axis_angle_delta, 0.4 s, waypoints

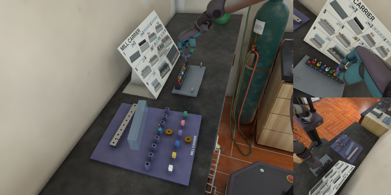R 572 -215 155, 1 1 -100, 100 4 1, 2, tips 16 34 124, 16 58 126, 7 44 65, -10 41 58, -22 40 53. Base. Camera 339 593 673, 38 -63 -68, -90 -41 -13

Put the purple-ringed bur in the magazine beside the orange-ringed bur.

position: 1.9 -5.5 -5.0; rotation: 0.20 -0.98 -0.07 0.4; gripper: 0.0; thumb: 0.2 0.9 -0.2; index: 0.1 -0.9 -0.3; middle: 0.0 0.1 -0.1; ring: 0.0 0.1 -0.1; little: 0.0 0.1 -0.1
base: 0.0 0.0 0.0
